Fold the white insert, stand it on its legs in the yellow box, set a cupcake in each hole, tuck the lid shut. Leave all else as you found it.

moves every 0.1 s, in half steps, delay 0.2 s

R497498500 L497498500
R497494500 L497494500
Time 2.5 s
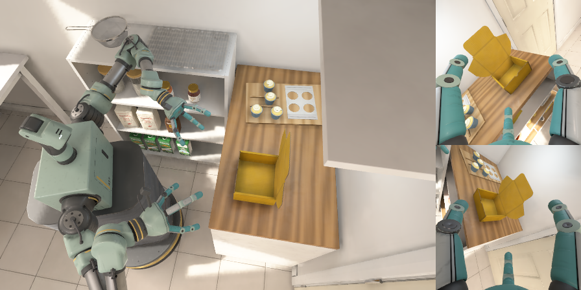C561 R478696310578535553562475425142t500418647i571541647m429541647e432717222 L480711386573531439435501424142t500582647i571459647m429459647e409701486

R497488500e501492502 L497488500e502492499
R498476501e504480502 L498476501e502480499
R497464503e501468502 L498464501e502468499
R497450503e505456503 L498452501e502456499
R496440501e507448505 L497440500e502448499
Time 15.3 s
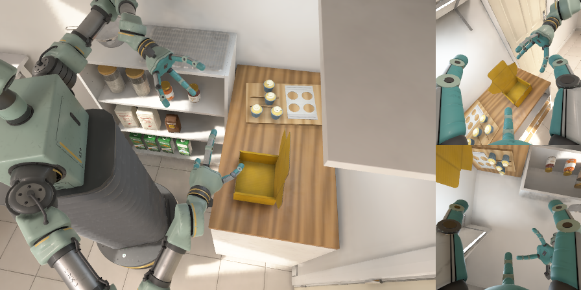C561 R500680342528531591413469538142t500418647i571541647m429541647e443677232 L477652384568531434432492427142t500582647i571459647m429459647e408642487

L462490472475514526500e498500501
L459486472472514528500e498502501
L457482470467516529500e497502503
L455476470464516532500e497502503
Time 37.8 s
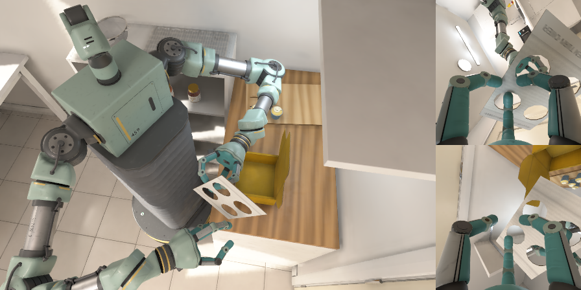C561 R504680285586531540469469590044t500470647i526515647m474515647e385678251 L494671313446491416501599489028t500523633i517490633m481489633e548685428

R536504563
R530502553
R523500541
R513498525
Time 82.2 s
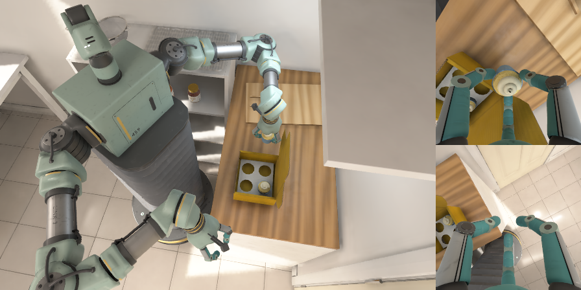C561 R499709282536591479411527462033t500475647i521512647m478512647e420650253 L552741393510599512543485589050t500531647i529483646m471483646e543682456

L486496395499538498500
L489496424499528498500
L493496457
hold
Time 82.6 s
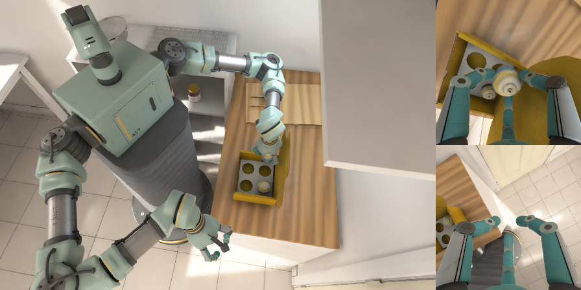C561 R499709282536591479411527462033t500475647i521512647m478512647e420650253 L550741373513599510562484577050t500531647i529483646m471483646e547686436

hold
hold
hold
hold
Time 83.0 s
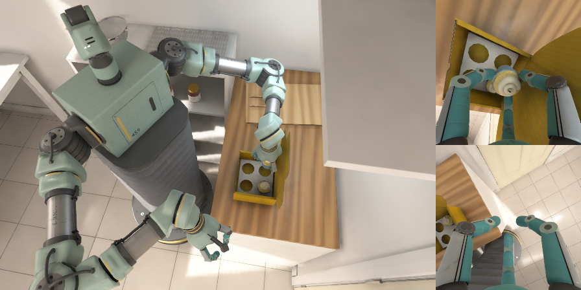C561 R499709282537591479412527462033t500475647i521512647m478512647e420650252 L549741366514599508569484570049t500531647i529483646m471483646e548687431

hold
hold
L497496503
hold
Lt500497499m505502499
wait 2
L497508503
L497524503
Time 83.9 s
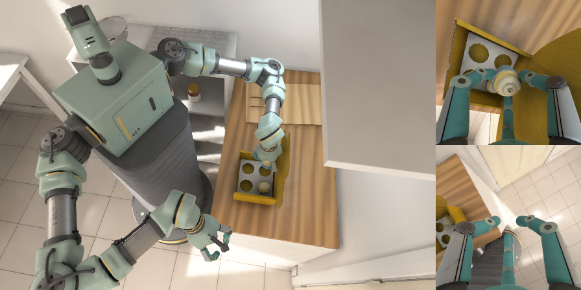C561 R499709282536591479411527462033t500475647i521512647m478512647e420650252 L549741366514599508569484570049t500531647i529483646m471483646e548687431

L498548504e484546500
L500566503e477560501
L500578503
L497578503
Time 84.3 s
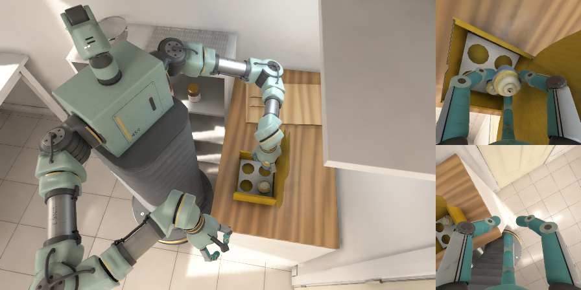C561 R499709282536591479411527462033t500475647i521512647m478512647e420650252 L549744366514599508569484571049t500531647i529483646m471483646e547689431

L497570503
L497558503
L498546501
L497538500
